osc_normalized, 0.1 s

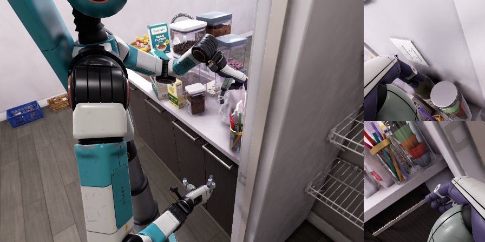R 266 -61 902, 27 91 -31, 96 -28 0, 93, tips 15 -10 122, 21 103 119, 3 105 123, -12 105 119, -29 102 98. L 450 -14 1228, -3 -14 -99, -97 25 -1, 90, tips 15 5 122, 23 -99 121, 6 -100 123, -8 -32 79, -18 -32 71. Camera 72 -610 1650, 21 78 -59, 94 -32 -9

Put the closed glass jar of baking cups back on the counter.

done
